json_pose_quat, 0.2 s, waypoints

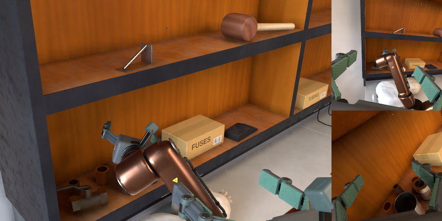R 636 -453 198, 17 -98 -13, -94 -12 -33, 123. L 439 38 375, 51 -86 -7, -86 -49 -15, 138. Camera 504 454 667, 3 -91 -40, -100 -4 1
{"right": {"position": [0.636, -0.453, 0.198], "rotation": [0.335, 0.486, -0.573, 0.568], "gripper": 0.123}, "left": {"position": [0.439, 0.038, 0.375], "rotation": [0.292, 0.605, -0.411, 0.616], "gripper": 0.138}}

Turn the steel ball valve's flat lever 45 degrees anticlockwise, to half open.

{"right": {"position": [0.663, -0.403, 0.167], "rotation": [0.297, 0.577, -0.541, 0.535]}, "left": {"position": [0.439, 0.039, 0.375], "rotation": [0.292, 0.605, -0.411, 0.617]}}
